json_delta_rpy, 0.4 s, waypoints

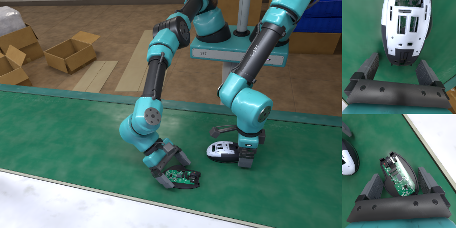R 873 -55 22, 17 70 -69, 97 -24 0, 84. L 732 130 25, 0 0 -100, -99 -14 0, 90. Camera 1246 134 648, -67 -32 -67, -35 93 -10

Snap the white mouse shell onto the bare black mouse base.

{"right": {"position": {"x": 0.1, "y": 0.0, "z": 0.1}, "rotation": {"roll": 0.0, "pitch": -0.1, "yaw": 0.0}, "grip": 0.79}, "left": {"position": {"x": 3.0, "y": -17.7, "z": -4.7}, "rotation": {"roll": 0.0, "pitch": 0.0, "yaw": 0.2}}}
